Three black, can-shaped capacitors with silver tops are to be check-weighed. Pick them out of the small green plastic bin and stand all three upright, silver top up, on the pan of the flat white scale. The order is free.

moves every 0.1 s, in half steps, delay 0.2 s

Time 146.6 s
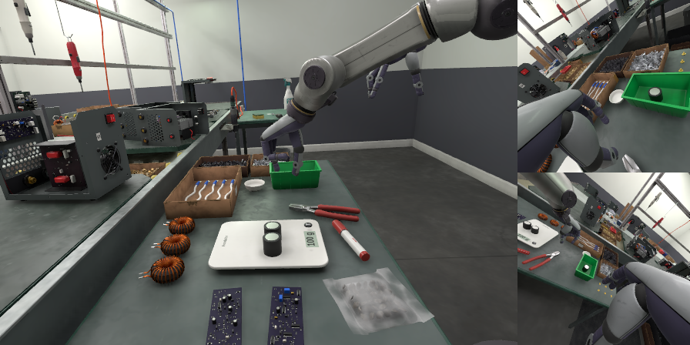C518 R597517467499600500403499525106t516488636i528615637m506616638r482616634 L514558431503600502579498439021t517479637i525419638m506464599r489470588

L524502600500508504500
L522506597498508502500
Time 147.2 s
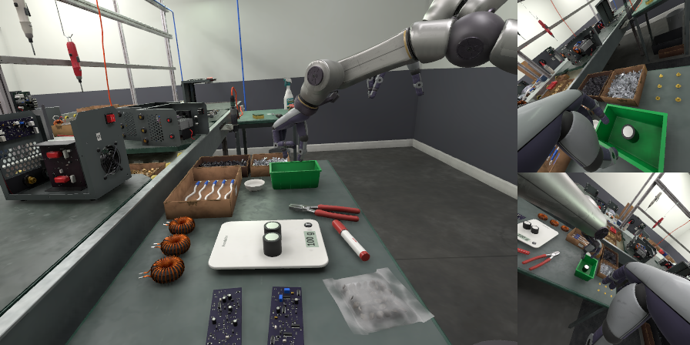C518 R597517467499600500403499525106t516488636i528615637m506616638r482616634 L521560461500600500574500433021t517479637i525419638m505464599r489470588

L500512504
hold
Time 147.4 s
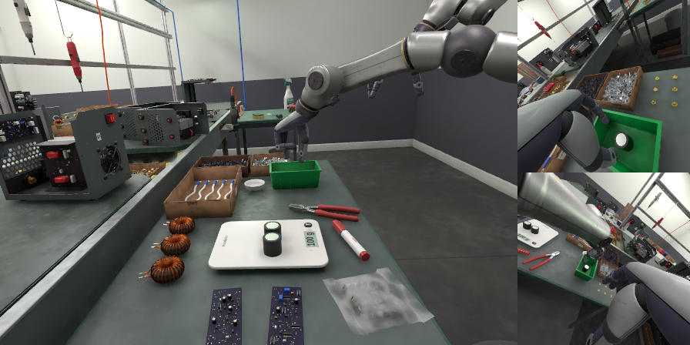C518 R597517467499600500403499525106t516488636i528615637m506616638r482616634 L522562465500600500574500432021t517479637i525419638m506464599r489470588

hold
hold
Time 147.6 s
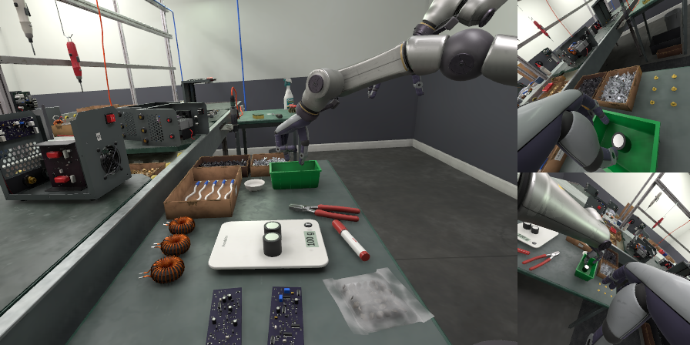C518 R597517467499600500403499525106t516488636i528615637m506616638r482616634 L522563465500600500574500432021t517479637i525419638m506464599r489470588

L500512500
L500526500
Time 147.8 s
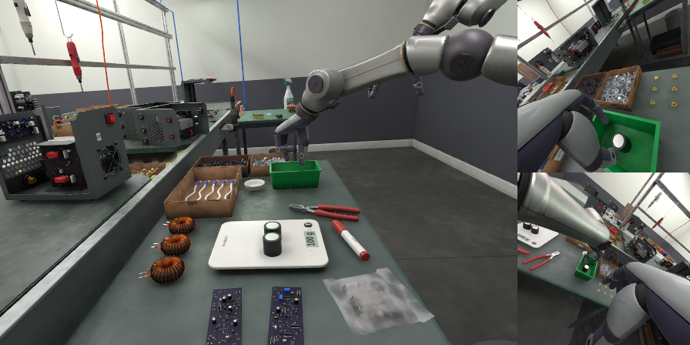C518 R597517467499600500403499525106t516488636i528615637m506616638r482616634 L522563465500600500574500432021t517479637i525419638m506464599r489470588

L500538500
L500540500
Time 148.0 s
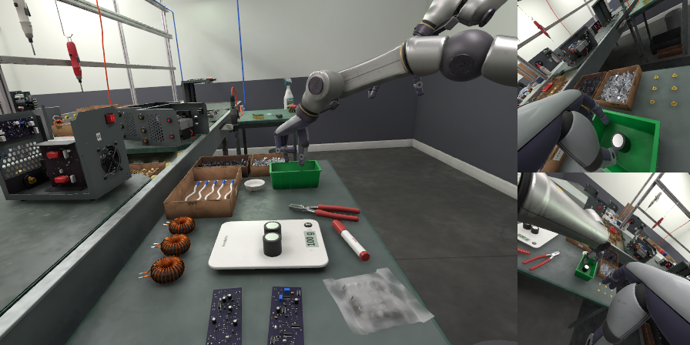C518 R597517467499600500403499525106t516488636i528615637m505616638r482616634 L522566465500600500574500432021t517479637i525419638m506464599r489470588

L500534500
L500528500t500497500i500503500
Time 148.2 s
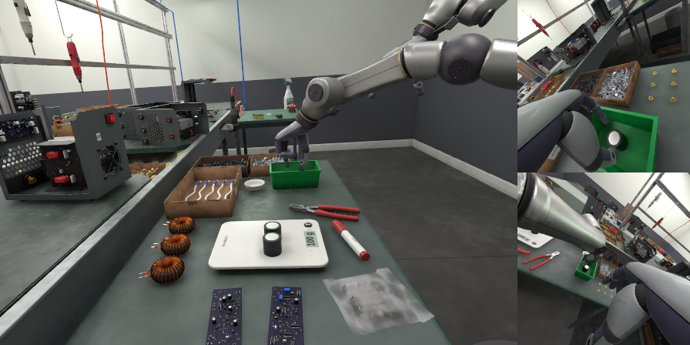C518 R597517467499600500403499525106t516488636i528615637m505616638r482616634 L522571465500600500574500432021t517479637i525419638m506464599r489470588

L500520500t500495500i500505500
L500510500
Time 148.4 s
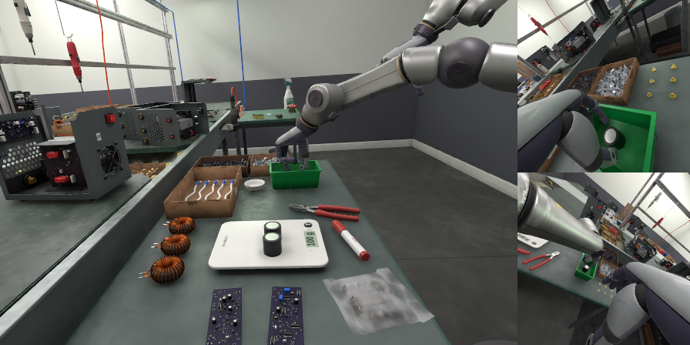C518 R597517467499600500403499525106t516488636i528615637m506616638r482616634 L522574465500600500574500432021t517479637i525420638m506464599r489470588

Lt500496500i500505500
L500500500t500496500i500505500
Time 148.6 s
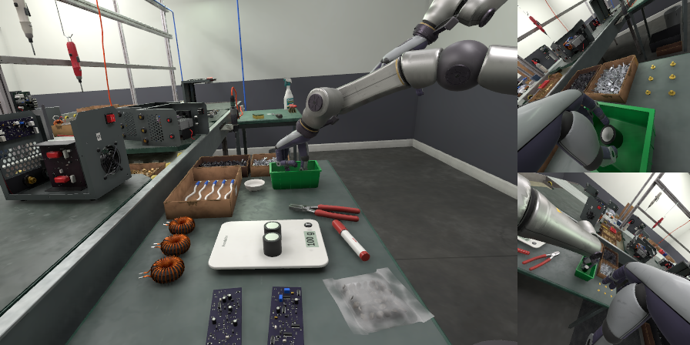C518 R597517467499600500403499525106t516488636i528615637m506616638r482616634 L522575465500600500574500432015t517475637i525423638m506464599r489470588

Li500505500
Lt499500500i500501500
Lt500496499i500505498m500500499r500500499
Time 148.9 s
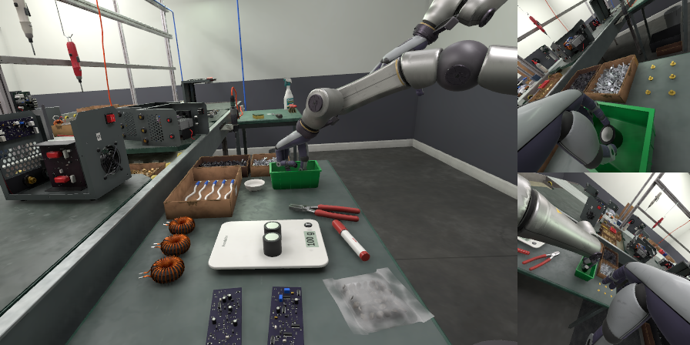C518 R597517467499600500403499525106t516488636i528615637m506616638r482616634 L522575465500600500574500432012t517473637i525426638m506464599r489470588

Lt500492498i499508497m500502495r500501496
L500496500t501490498i499510497r500502495
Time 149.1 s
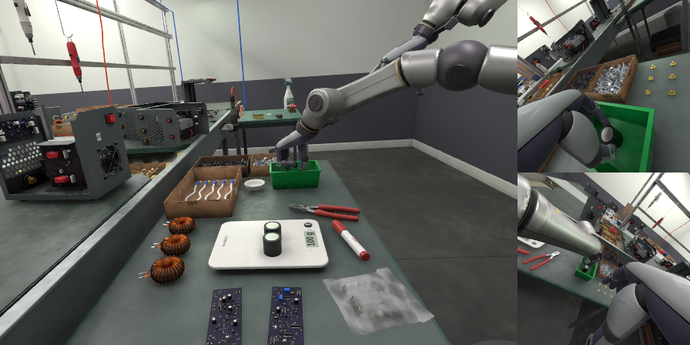C518 R597517467499600500403499525106t516488636i528615637m506616638r482616634 L522575465500600500574500432012t516474637i525426639m506464599r489470588

L500482500m500502495r500501495
L500464500t502490498i499510498m500502495r500501495
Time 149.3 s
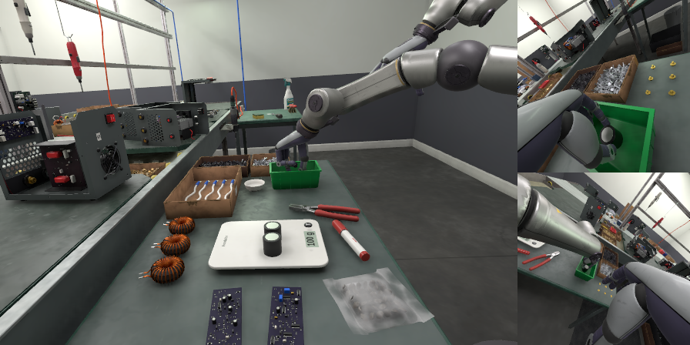C518 R597517467499600500403499525106t516488636i528615637m505616638r482616634 L522575465500600500574500432010t516473637i524427638m506465596r489470586

L500446500m500502495r500501495
L500436500m500502495r500501495
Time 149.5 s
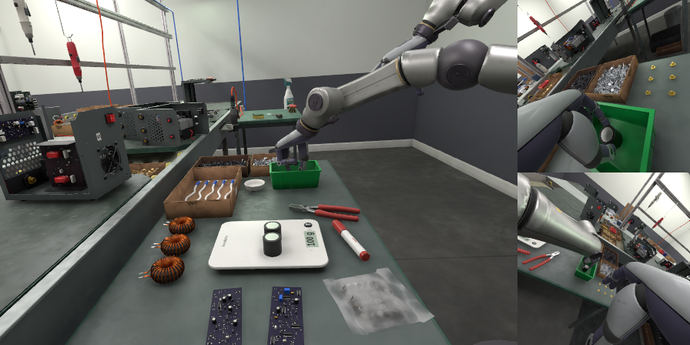C518 R597517467499600500403499525106t516488636i528615637m505616638r482616634 L522572465500600500574500432009t516472637i524427638m505466593r489471582

L498432492m500501495r500501495
L495440476500498500500m500501495r500501495
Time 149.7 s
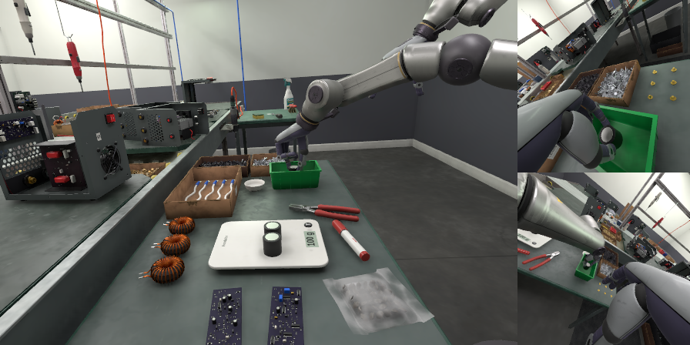C518 R597517467499600500403499525106t516488636i528615637m506616638r482616634 L522566465500600500574500432009t516472637i524428638m505467590r489472579

L485454445500496500500m500501495r500501495
L477472417500494500500t503490498m500501495r500500496
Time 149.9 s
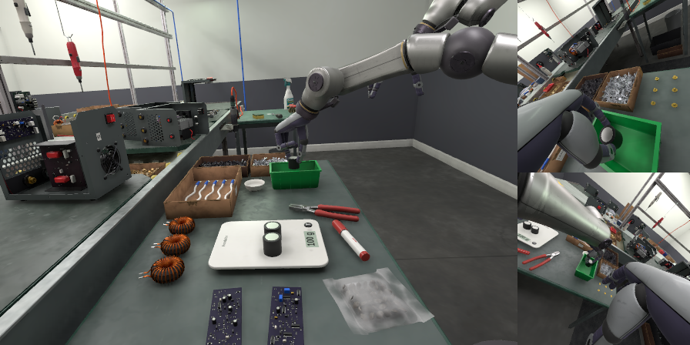C518 R597517467499600500403499525106t516488636i528615637m505616638r482616634 L521559464500600500574500433008t516472637i524428638m505468587r489472576

L474488400500492500500
L474498398500490500500m500500497r500499498
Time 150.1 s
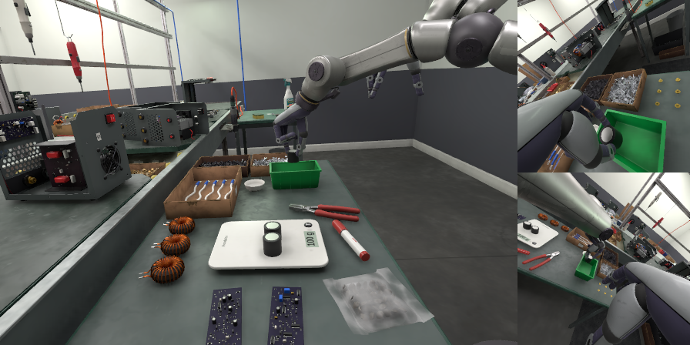C518 R597517467499600500403499525106t516488636i528615637m505616638r482616634 L519554456500600500575500434008t516472637i524428638m505469584r489473573

L472502396500488498500
L474502396500488498500m500499498
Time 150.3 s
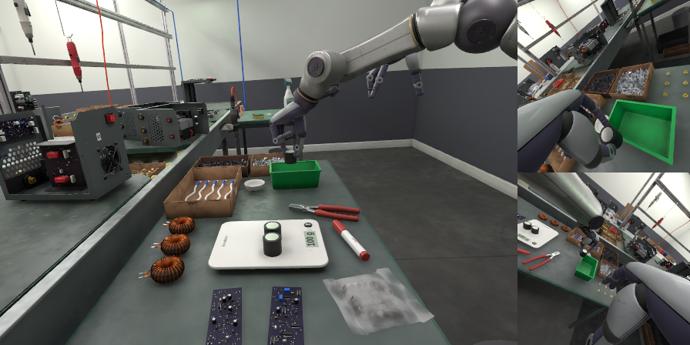C518 R597517467499600500403499525106t516488636i528615637m506616638r482616634 L516553445500600500577500436008t516472637i524427638m505469581r489473572

L474502396500488500500
L472500396498488500500
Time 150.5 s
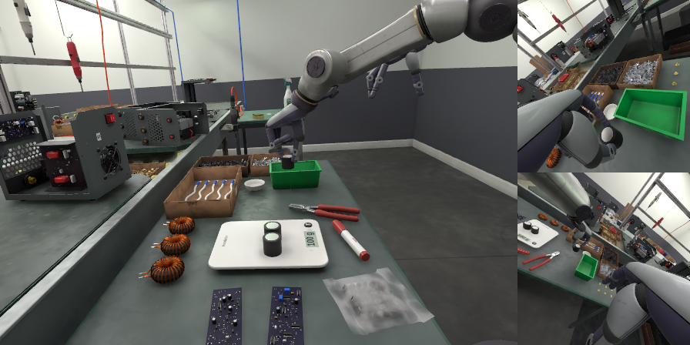C518 R597517467499600500403499525106t516488636i528615637m505616638r482616634 L513554434500600500580500440008t516472637i524427638m505469580r489472571

L472502396498488500500
L474502398500490500500
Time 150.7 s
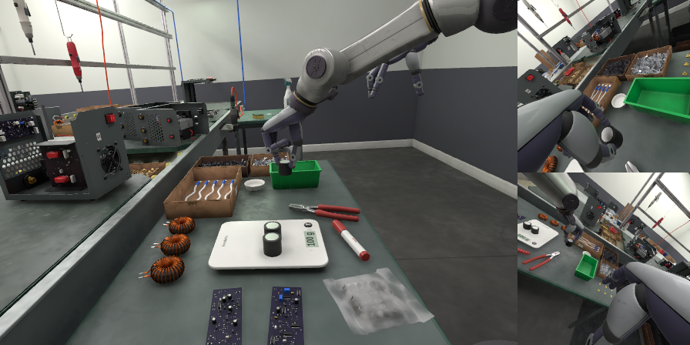C518 R597517467499600500403499525106t516488636i528615637m506616638r482616634 L511554422500600500583500444008t516472637i524427638m505468579r489472571

L474506398500490500500
L474512402500492500500
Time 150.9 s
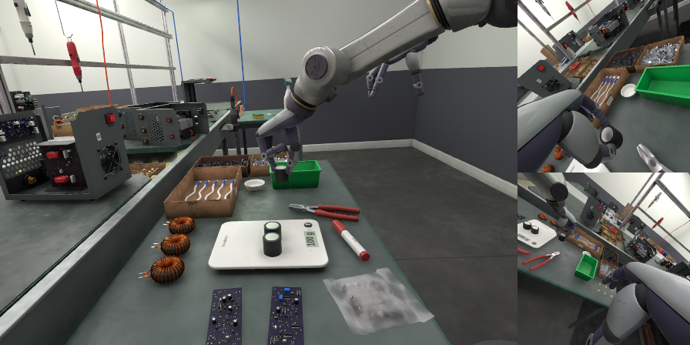C518 R597517467499600500403499525106t516488636i528615637m506616638r482616634 L508554411500600500585500448008t516472637i524427638m505468579r489472571

L479524421498494500500
L485532443498494500500
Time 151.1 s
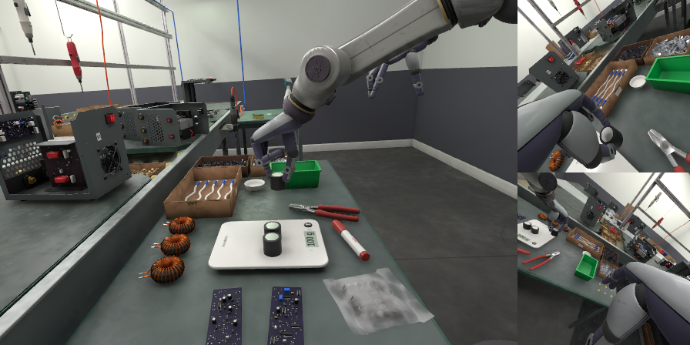C518 R597517467499600500403499525106t516488636i528615637m506616638r482616634 L505555399500600500587500451008t516472637i524427638m505468579r489472571

L492530467
L497522488
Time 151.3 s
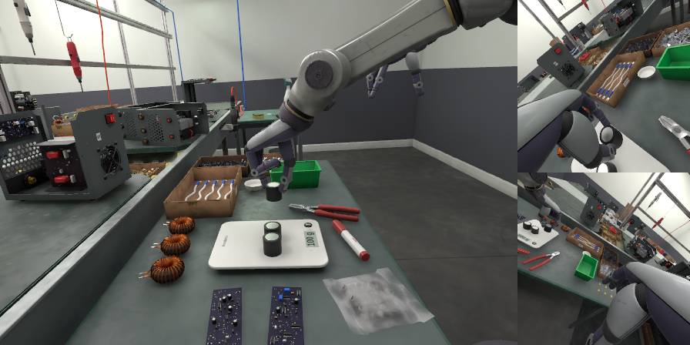C518 R597517467499600500403499525106t516488636i528615637m506616638r482616634 L502558391500600500588500453008t516472637i524427638m506468579r489472571

L498512498
L500504500
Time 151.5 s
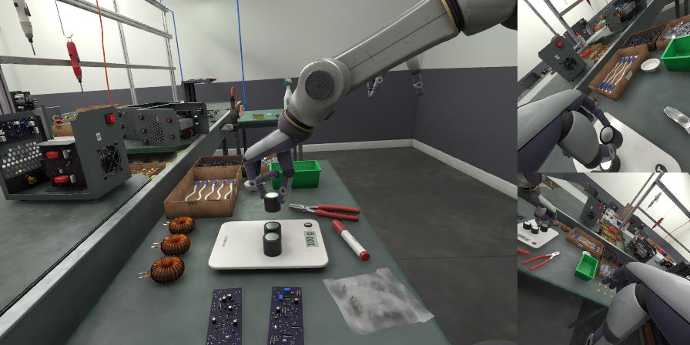C518 R597517467499600500403499525106t516488636i528615637m505616638r482616634 L502561388500600500589500453008t516472637i524427638m506468579r489472571

hold
hold
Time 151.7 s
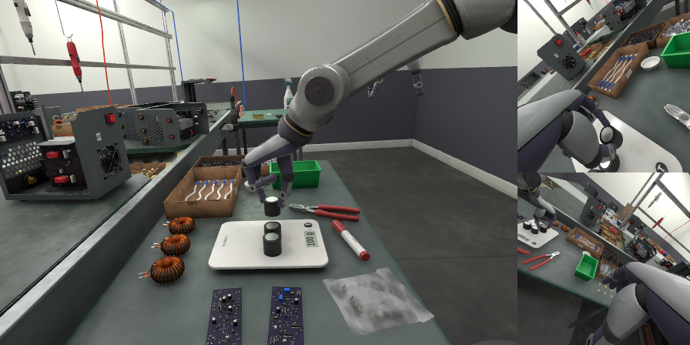C518 R597517467499600500403499525106t516488636i528615637m506616638r482616634 L502562388500600500589500453008t516472637i524427638m505468579r489472571

hold
hold
L500514500
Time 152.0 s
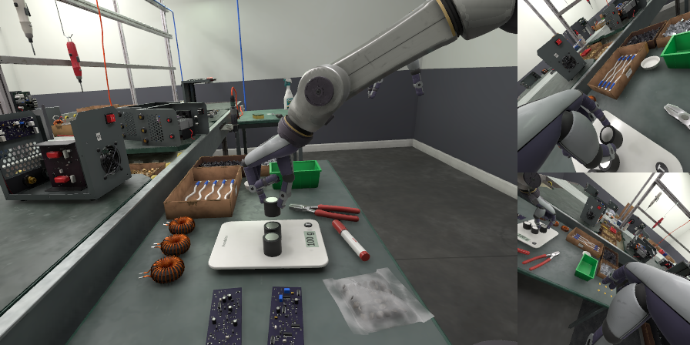C518 R597517467499600500403499525106t516488636i528615637m505616638r482616634 L502562388500600500589500454008t516472637i524427638m506468579r489472571

L500530502
L500540502
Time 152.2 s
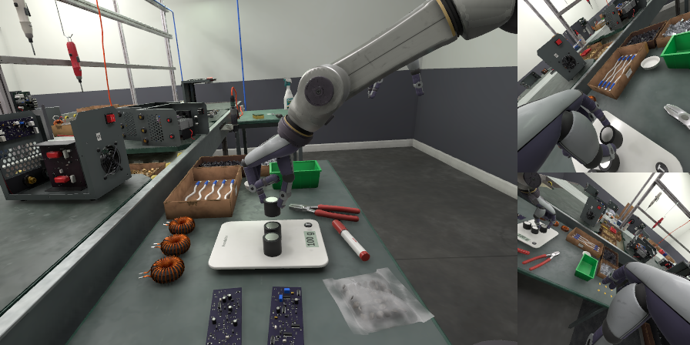C518 R597517467499600500403499525106t516488636i528615637m506616638r482616634 L502563388500600500589500454008t516472637i524427638m506468579r489472571

L500540500
L500530500
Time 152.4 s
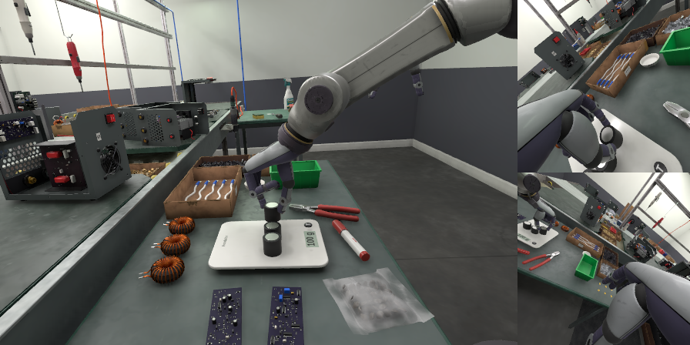C518 R597517467499600500403499525106t516488636i528615637m506616638r482616634 L502567389500600499589500453008t516472637i524427638m505468579r489472571

L500518500t501492499i499507498
Lt501497499i500502499
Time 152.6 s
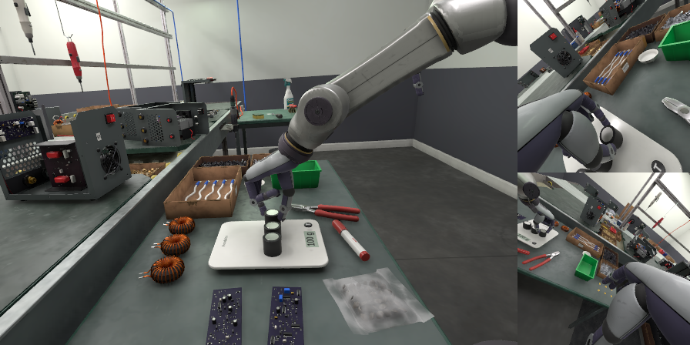C518 R597517467499600500403499525106t516488636i528615637m505616638r482616634 L502571389500600499589500453008t516472637i524427638m506468579r489472571

L500500498t500501500i500499500
Lt500501500i500499500
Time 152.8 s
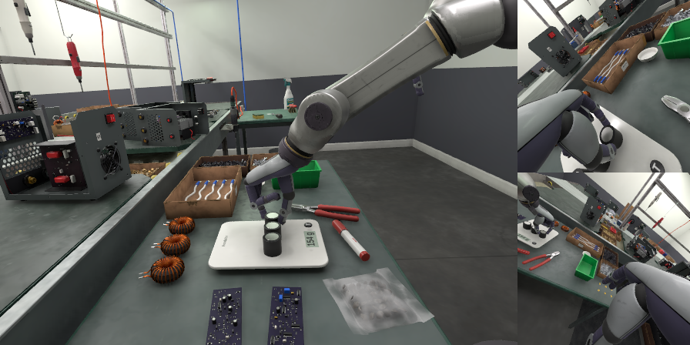C518 R597517467499600500403499525106t516488636i528615637m506616638r482616634 L502572389500600500589500454009t516473637i524427638m505468579r489472571

Lt500502500i500498500
Lt500503500i500498500
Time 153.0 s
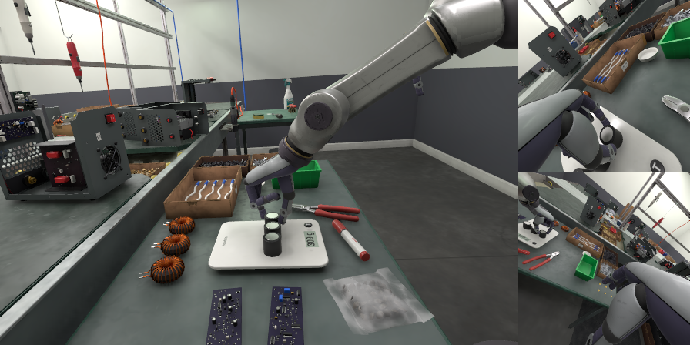C518 R597517467499600500403499525106t516488636i528615637m506616638r482616634 L502572389500600500589500453010t516474637i525426638m505468579r489472571

Lt500506500i500493500m500500503r500500503
Lt501506500i501492500m500498510r500499509
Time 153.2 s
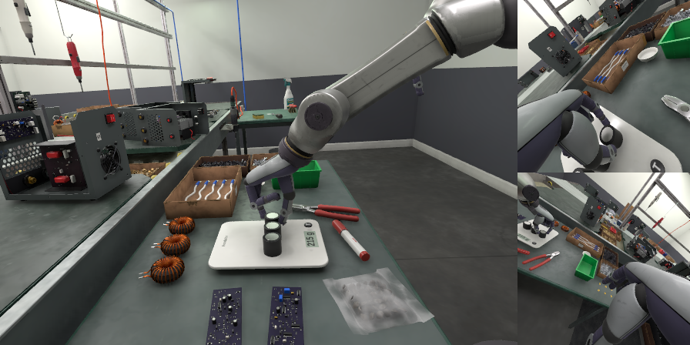C518 R597517467499600500403499525106t516488636i528615637m505616638r482616634 L502572389500600500589500454012t516475637i525425638m505468579r489472571

Lt500504500m500498513r500499512
Lt500502500m500497513r500498511
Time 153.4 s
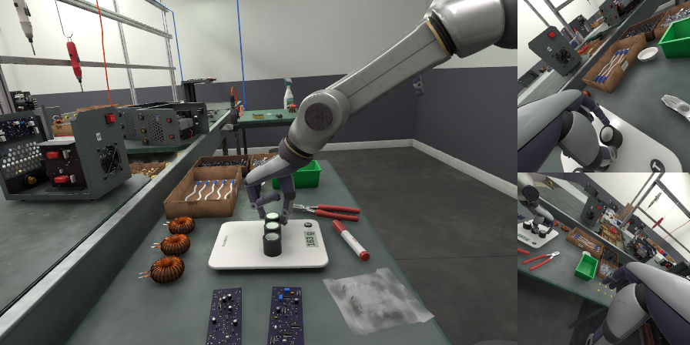C518 R597517467499600500403499525106t516488636i528615637m505616638r482616634 L502572389500600500589500454019t516479637i525420638m505468583r489472574

L500486502m500497509r500498509
L500470500t500502500i500499500m500498506
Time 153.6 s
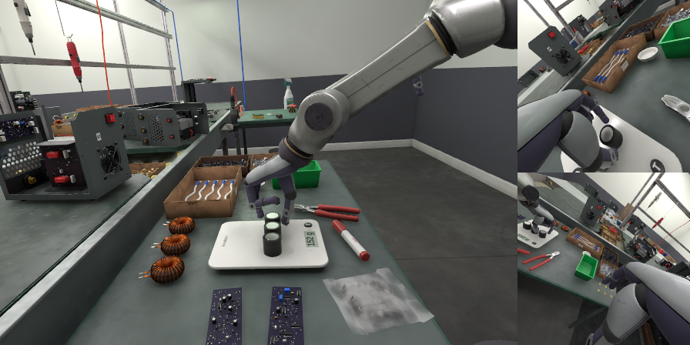C518 R597517467499600500403499525106t516488636i528615637m506616638r482616634 L502572389500600500589500453022t517480637i525417638m506466592r489471582

L504444498t500507500i501494500
L510422499502500500500t500511500i501490500m500499502r500500502
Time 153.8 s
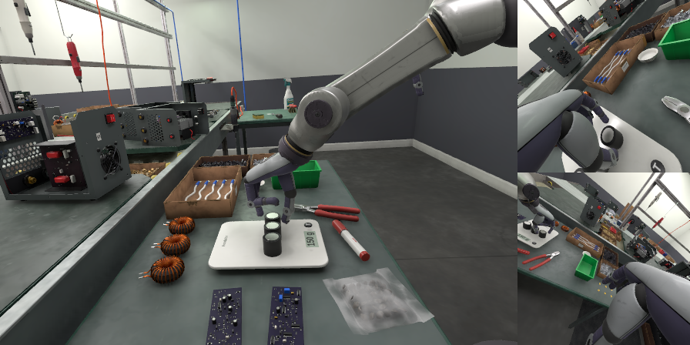C518 R597517467499600500403499525106t516488636i528615637m505616638r482616634 L502569389500600499589500453024t516481637i525417638m505464596r489470586

L528410496i501491500r500500501
L549416491
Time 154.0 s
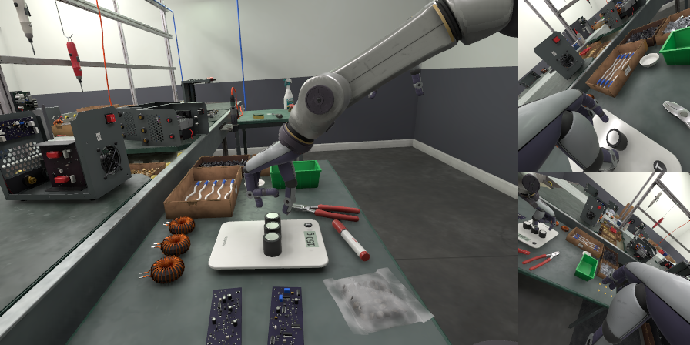C518 R597517467499600500403499525106t516488636i528615637m506616638r482616634 L503560388500600500589500454032t516486637i526412638m506464598r489470587

L555430487
L551446489
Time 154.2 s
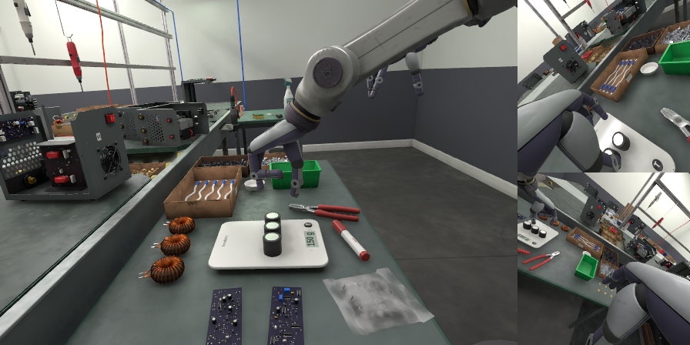C518 R597517467499600500403499525106t516488636i528615637m506616638r482616634 L508551387500600500589501454039t516491637i526407638m506464598r489470588

L536464494
L520480497
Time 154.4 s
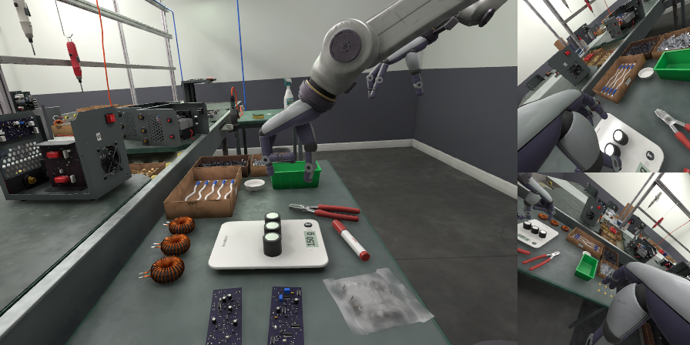C518 R597517467499600500403499525106t516488636i528615637m506616638r482616634 L513545386500600500588501453040t517492637i526407638m506464598r489470588

L510492499
hold
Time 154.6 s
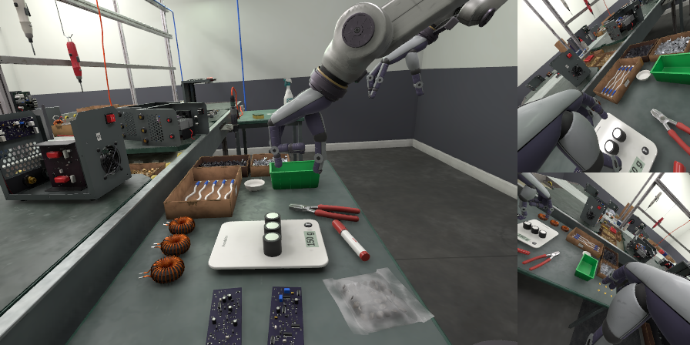C518 R597517467499600500403499525106t516488636i528615637m506616638r482616634 L516542386500600500588500453040t517492637i526407638m506464598r489470588

L500500500
hold
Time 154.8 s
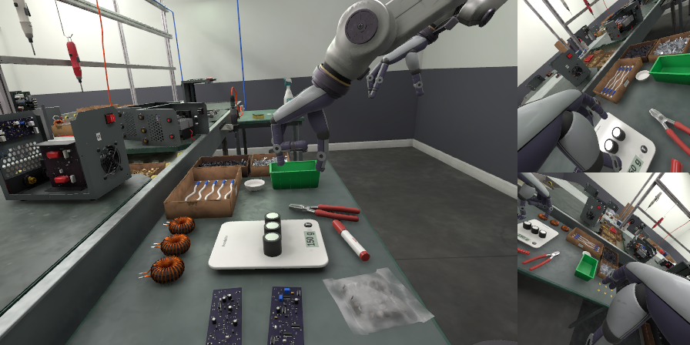C518 R597517467499600500403499525106t516488636i528615637m505616638r482616634 L517542386500600500588500453040t517492637i526407638m506463598r489470588

hold
hold
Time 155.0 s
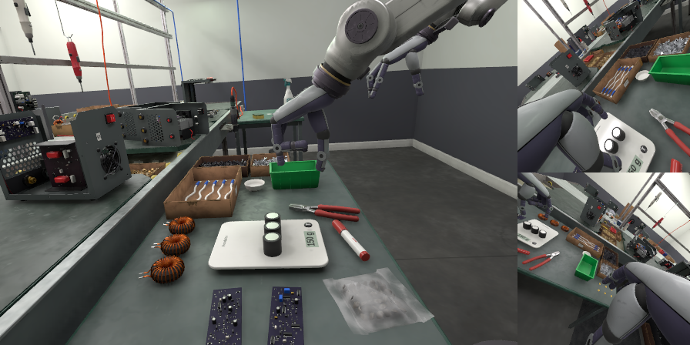C518 R597517467499600500403499525106t516488636i528615637m506616638r482616634 L516542386500600500588500453040t517492637i526407638m506463598r489470588

hold
hold
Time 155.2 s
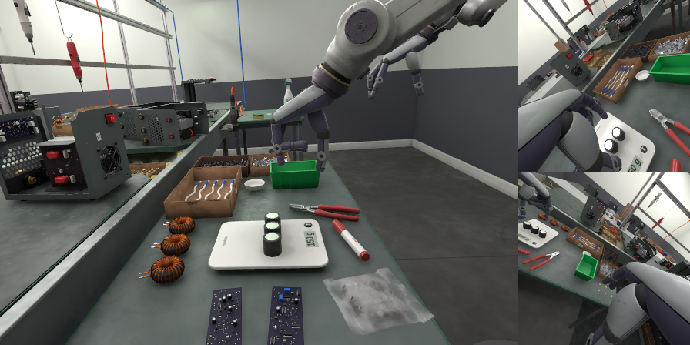C518 R597517467499600500403499525106t516488636i528615637m505616638r482616634 L516542386500600500588500453040t517492637i526407638m505463598r489470588

hold
hold
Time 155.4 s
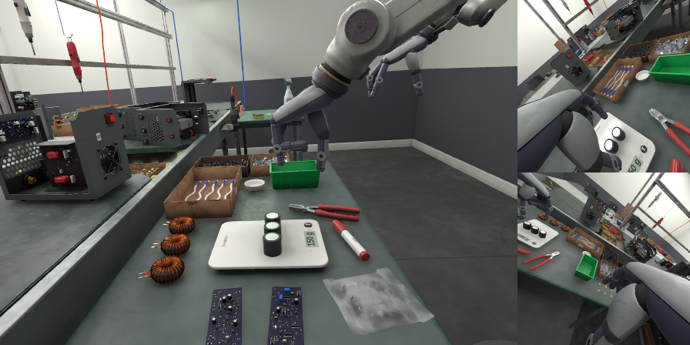C518 R597517467499600500403499525106t516488636i528615637m506616638r482616634 L516542386500600500588500453040t517492637i526407638m505463598r489470588

hold
hold
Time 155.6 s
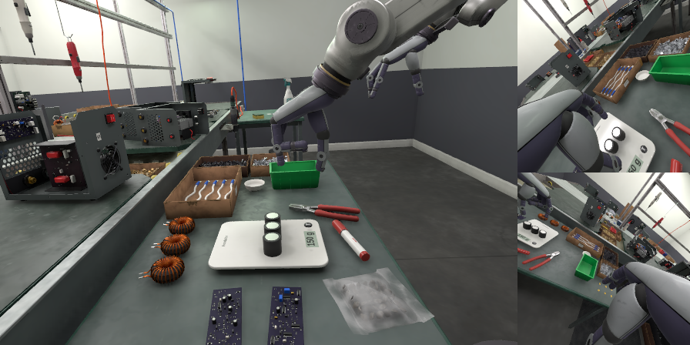C518 R597517467499600500403499525106t516488636i528615637m506616638r482616634 L516542386500600500588500453040t517492637i526407638m505463598r489470588

done
